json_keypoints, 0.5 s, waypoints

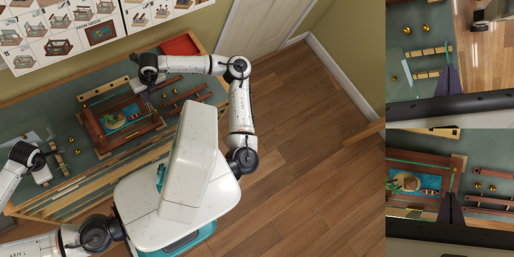R 465 -102 131, 0 0 -100, 7 -100 0, 2. L 335 336 108, 0 0 -100, -100 -8 0, 2. Base. Camera -20 146 1237, 24 -30 -92, -45 -87 17
{"right": {"points": [464.7, -102.2, 251.3, 464.0, -91.1, 131.3, 465.6, -113.1, 131.3]}, "left": {"points": [334.9, 335.4, 228.5, 324.1, 334.8, 108.4, 346.2, 336.5, 108.5]}, "base": [0.0, 0.0, 0.000]}

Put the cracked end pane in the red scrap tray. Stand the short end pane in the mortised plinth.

{"right": {"points": [465.2, -104.4, 356.1, 464.8, -94.1, 236.1, 466.1, -114.3, 236.1]}, "left": {"points": [335.4, 335.5, 261.6, 325.5, 334.8, 141.6, 345.4, 336.5, 141.6]}}
